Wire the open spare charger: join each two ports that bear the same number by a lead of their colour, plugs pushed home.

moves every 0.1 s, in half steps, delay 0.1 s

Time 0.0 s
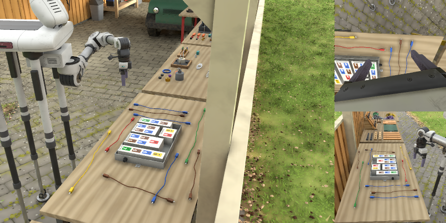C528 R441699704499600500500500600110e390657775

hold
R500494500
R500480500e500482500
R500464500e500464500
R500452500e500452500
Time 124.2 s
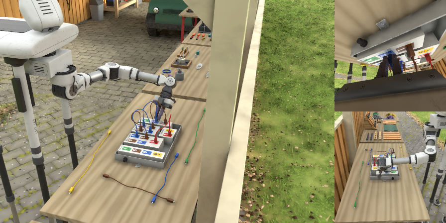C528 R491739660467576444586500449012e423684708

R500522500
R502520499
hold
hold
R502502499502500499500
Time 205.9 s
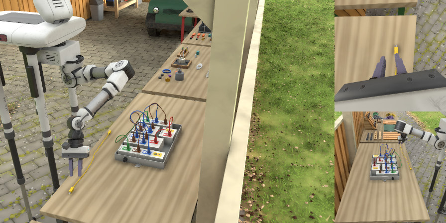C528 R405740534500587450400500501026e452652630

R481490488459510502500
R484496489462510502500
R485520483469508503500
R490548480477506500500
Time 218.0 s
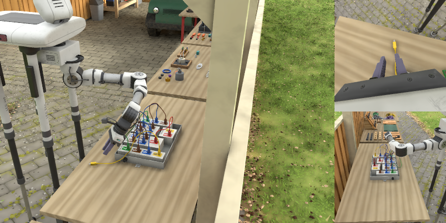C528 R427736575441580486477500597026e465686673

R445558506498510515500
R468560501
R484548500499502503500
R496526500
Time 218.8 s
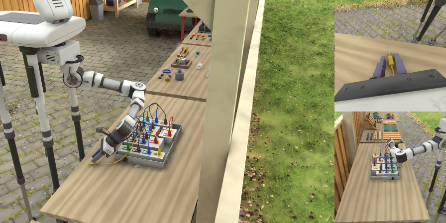C528 R414749576430571490486500599026e463699672

hold
hold
R499512498
R498524497
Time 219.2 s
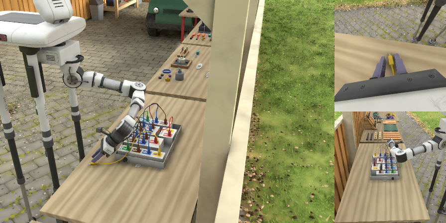C528 R414749576430571489485500599026e463699672

R495530496
R496528498
R497518499
hold
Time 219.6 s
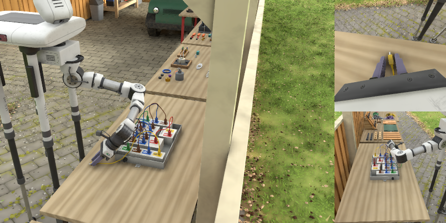C528 R414754576430571490486500599026e463702671

hold
R500500500501500502474
Re502492499
hold
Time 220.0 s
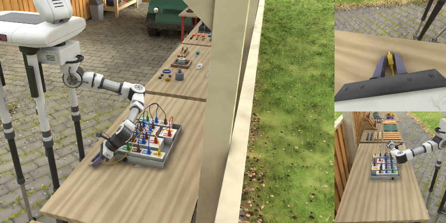C528 R414755576430570490485500599026e463702671

hold
hold
hold
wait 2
R502484499
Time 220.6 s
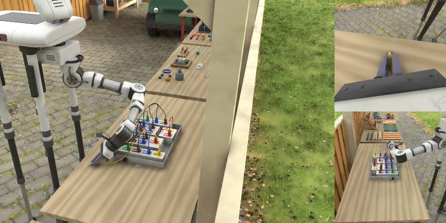C528 R414755576430570490485500599012e463701670

R508466498501498497500
R531446493500492493500
R557436486502484487500
R588448479504476484500
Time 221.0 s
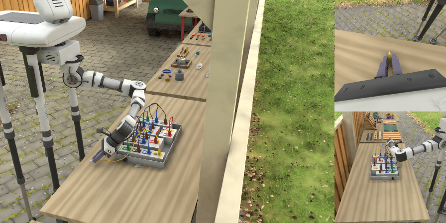C528 R418747575432573488482500598012e464698671

R608468474505470481500
R621484471506466480500
R623488472508466479500
R622488473510466478500
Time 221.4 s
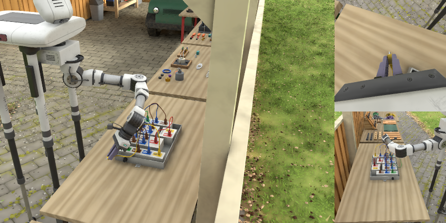C528 R439741570446581478462500592012e465688672

R621486476510466478500
R620486478511464479500
R617486480512464481500
R611488486513464483500
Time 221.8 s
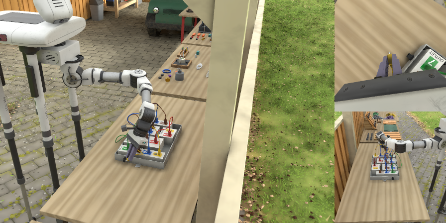C528 R464739565464590474441500581012e466679668

R605488492514464484500
R599488501512464486500
R591488508513464487500
R584490515513462490500
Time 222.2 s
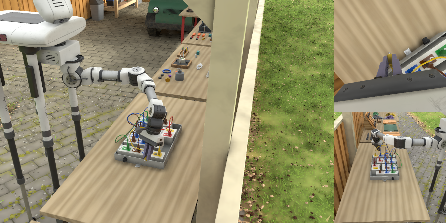C528 R485736564480595476423500563012e465673662

R580490519513462490500
R572490526514462492500
R568490531512462493500
R561490535511460495500
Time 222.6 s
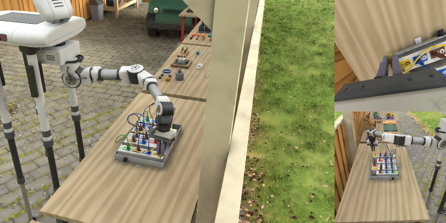C528 R500734568491598481409500541012e465668659

R557492540511460495500
R550492544511460495500
R546494549511460498500
R542494554509460499500
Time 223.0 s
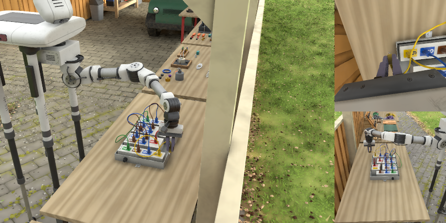C528 R511733577499599488401500514012e464665659

R539492556509460499500
R535492558509460499500
R529494559508460502500
R527496563508460502500
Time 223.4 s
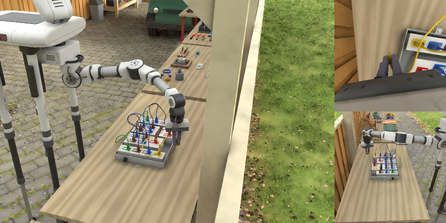C528 R519731588501600494401500486012e464663662

R525496564508460502500
R522494559508460502500
R521494557509460504500e497488511
R517496555509460506500e497488507
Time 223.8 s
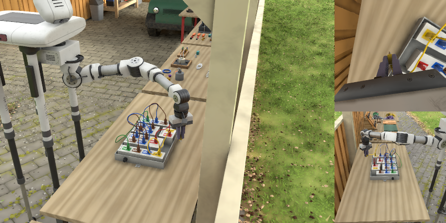C528 R524730600501600500409500458012e464661667

R514496554509460506500e498492508
R511496549509462506500
R510496548509462506500
R506498545510462508500
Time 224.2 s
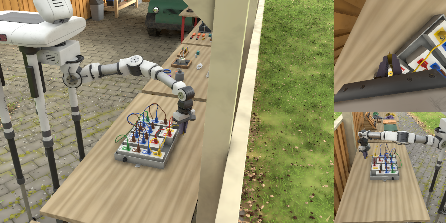C528 R527730611495600505424500435012e464660669

R504498545508460509500
R502498541508460509500
R500498538507460512500
R497500534507462512500
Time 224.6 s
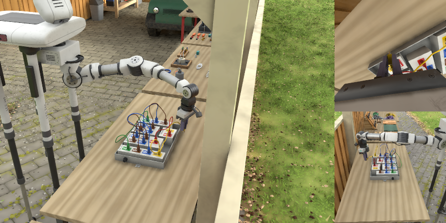C528 R527729620487599509445500417012e464660669

R496500533508462514500
R494500532507462515500
R491500527505462516500
R490500525504462514500
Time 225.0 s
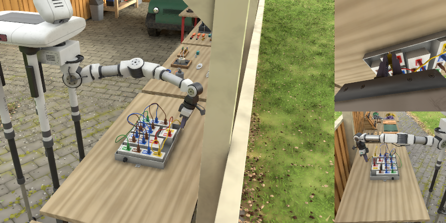C528 R526729626475596508469500405012e465663668

R487500522503464517500
R486500520501464518500
R484502517501464518500
R483500515500462519500
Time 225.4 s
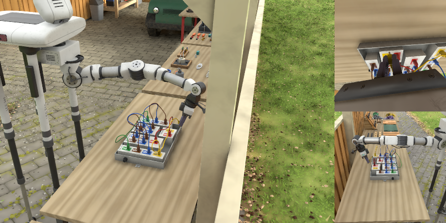C528 R524729630463593502494500400012e465666669

R481500514500462519500
R481502511497464518500
R481502511497464518500
R483500510494464518500
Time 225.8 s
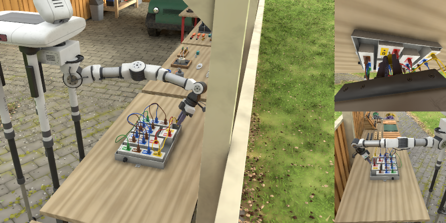C528 R520729633452587491520500402012e465669673

R483500510493462519500
R483500510492462517500
R485500509492464517500
R486500511492464517500
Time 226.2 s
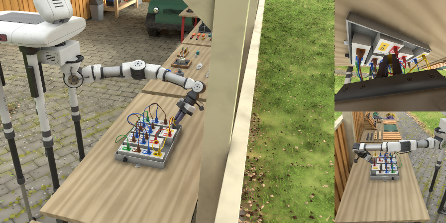C528 R516729635447580473545500411012e465671682

R486502508489464516500
R486512508489466513500
R489522509490470511500
R494532506494482509500
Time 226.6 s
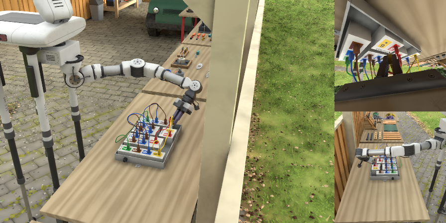C528 R514731637448573456565500424012e463673695

R499534503498492504500
R499526498
hold
R498502501499500498500
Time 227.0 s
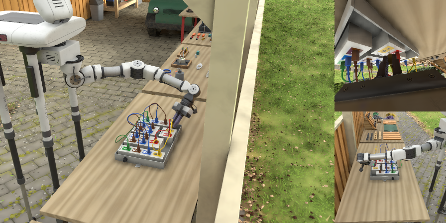C528 R513736637448570451569501428012e462677699

R501500502
hold
hold
hold
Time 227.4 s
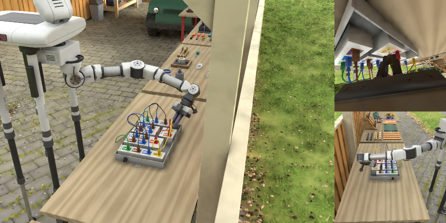C528 R513736637449570451569500428012e461677699

R500502500
R497510499
R496520498
R496522498
R499520498
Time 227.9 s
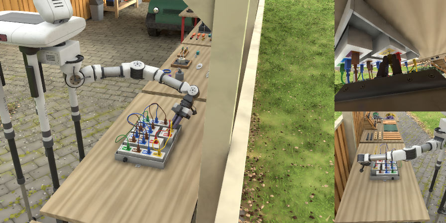C528 R513739637449570451569500428012e461678699

R503516501
R503518501
R502520499
R502522499
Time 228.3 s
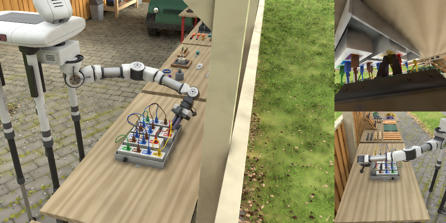C528 R512740637448570450569500428012e461680699

R502524499
R502522499
R502520499
R502522499
hold
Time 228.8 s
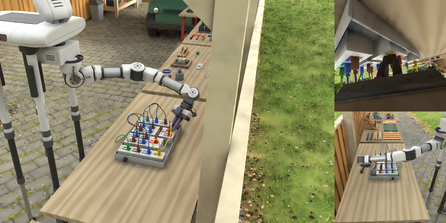C528 R513741637448569450569500428012e462681698

R502524499
hold
hold
R502504499502500499500
R502504499503500498514
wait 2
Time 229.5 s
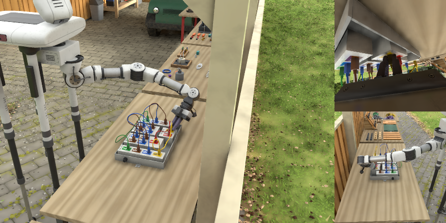C528 R513741637448569450569500428012e462681698

hold
hold
hold
R500498504
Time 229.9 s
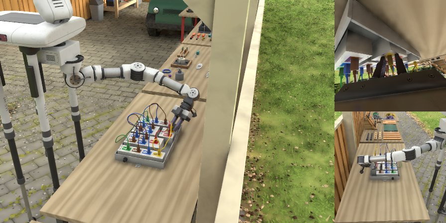C528 R513742637448570451569500428026e462680698

R508488509
R516476518
R525452529502500499500
R526430543506498494500
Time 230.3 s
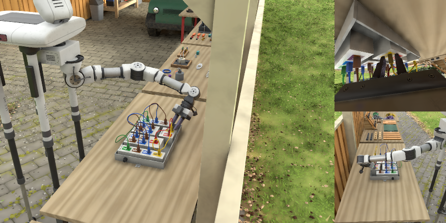C528 R514739639449570451569500428026e462680698

R518412552512498488500
R501404556516498483500
R483402553518498480500
R469404549518498480500
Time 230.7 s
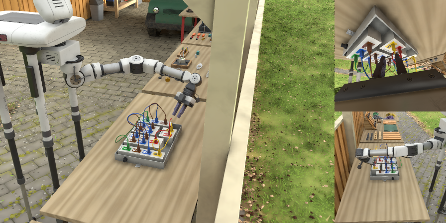C528 R518723648454577455570500429026e460668703

R450410540519500481500
R433418532518502484500e435414563
R417428522515502486500e434444568
R409436516513502487500e437478573
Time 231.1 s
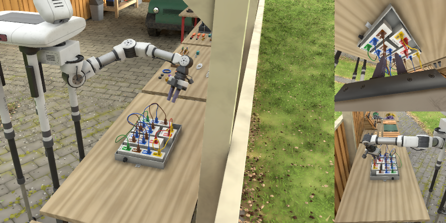C528 R508705657466588466570500429026e448649716

R404440512512502488500e441492569
R402444508512502488500e444500562
R400446505511500491500e444490550
R397450504509500492500e448496546
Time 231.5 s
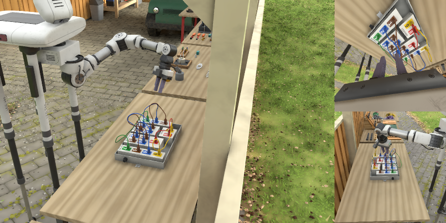C528 R489693659474593475570500428026e435645730

R396450502509500492500e446486538
R398452501507502493534e443478533
R398452499507502493500e451486527
R404456500506500494500e463502525
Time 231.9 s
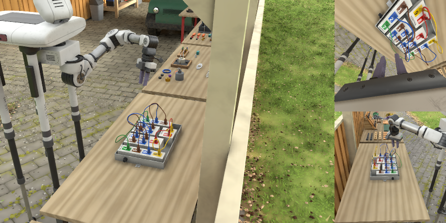C528 R469683660481596482570500428026e424641738

R426468501505500497500e474504518
R452478501503500498500
R476488498
hold
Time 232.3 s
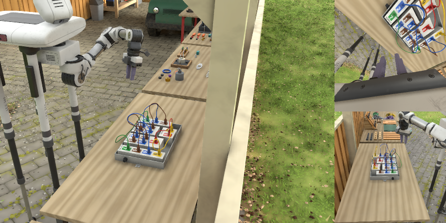C528 R453676660485598486570500428026e417640742

hold
hold
hold
hold
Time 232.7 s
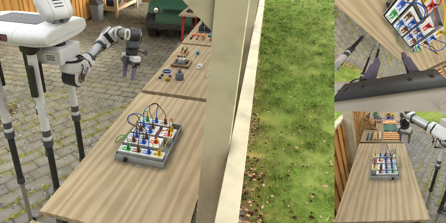C528 R452675660485598486569500428060e416640742

hold
hold
hold
hold
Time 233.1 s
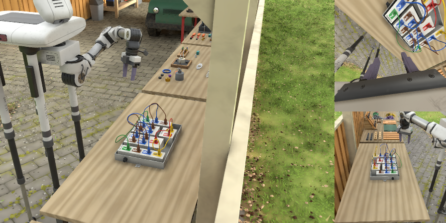C528 R452675660485598486569500428060e416640742

hold
hold
hold
hold
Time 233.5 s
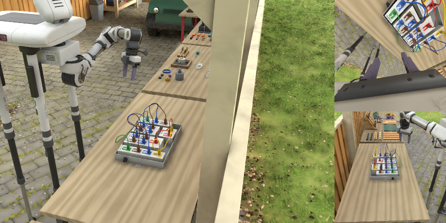C528 R452675660485598486569500428060e416640742

done
